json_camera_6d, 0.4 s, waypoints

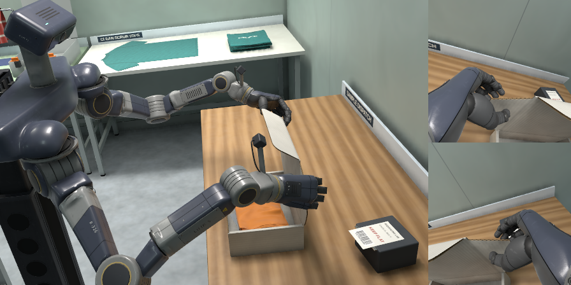R 222 104 1074, 29 11 95, 96 4 -29, 28, tips 15 25 124, 21 68 126, 4 69 125, -13 69 122, -27 71 110. L 211 -66 1396, 34 84 -42, -94 24 -26, 28, tips 15 -25 124, 21 -68 126, 4 -68 125, -13 -68 121, -27 -70 110. Base. Camera 860, -10 -88 -47
{"right": {"position": [0.222, 0.104, 1.074], "rotation": [0.070, -0.993, 0.094, 0.955, 0.040, -0.292], "gripper": 0.028, "thumb": [0.015, 0.025, 0.124], "index": [0.021, 0.068, 0.126], "middle": [0.004, 0.069, 0.125], "ring": [-0.013, 0.069, 0.122], "little": [-0.027, 0.071, 0.110]}, "left": {"position": [0.211, -0.066, 1.396], "rotation": [0.113, -0.482, -0.869, -0.935, 0.244, -0.257], "gripper": 0.028, "thumb": [0.015, -0.025, 0.124], "index": [0.021, -0.068, 0.126], "middle": [0.004, -0.068, 0.125], "ring": [-0.013, -0.068, 0.121], "little": [-0.027, -0.070, 0.110]}, "base": [0.000, 0.000, 0.000]}

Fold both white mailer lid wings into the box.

{"right": {"position": [0.222, 0.101, 1.079], "rotation": [0.069, -0.993, 0.094, 0.956, 0.039, -0.292], "gripper": 0.022, "thumb": [0.015, 0.029, 0.124], "index": [0.021, 0.063, 0.126], "middle": [0.004, 0.066, 0.125], "ring": [-0.013, 0.064, 0.122], "little": [-0.027, 0.067, 0.110]}, "left": {"position": [0.211, -0.063, 1.391], "rotation": [0.112, -0.483, -0.868, -0.935, 0.245, -0.257], "gripper": 0.023, "thumb": [0.015, -0.028, 0.124], "index": [0.021, -0.063, 0.126], "middle": [0.004, -0.064, 0.125], "ring": [-0.013, -0.064, 0.121], "little": [-0.027, -0.066, 0.109]}, "base": [0.000, 0.000, 0.000]}
